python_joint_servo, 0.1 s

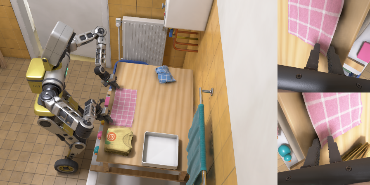R joints 90 42 -125 133 -150 76 24, 389 -159 843, 57 -5 -82, 82 -7 57, 18. L joints 87 44 -120 128 -151 68 10, 416 142 844, 58 -5 -82, -81 7 -58, 18. Torso joints 401. Base. Camera 545 -1208 2484, 2 62 -78, 100 2 4
right.servo_j([1.567, 0.726, -2.174, 2.318, -2.624, 1.333, 0.414])
right.gripper.move(0.018)
left.servo_j([1.524, 0.762, -2.091, 2.239, -2.630, 1.191, 0.170])
left.gripper.move(0.018)
torso.move(0.401)
base.move(0.000, 0.000, 0.000)

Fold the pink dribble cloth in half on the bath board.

right.servo_j([1.570, 0.727, -2.172, 2.328, -2.622, 1.342, 0.417])
left.servo_j([1.526, 0.764, -2.090, 2.249, -2.630, 1.198, 0.172])
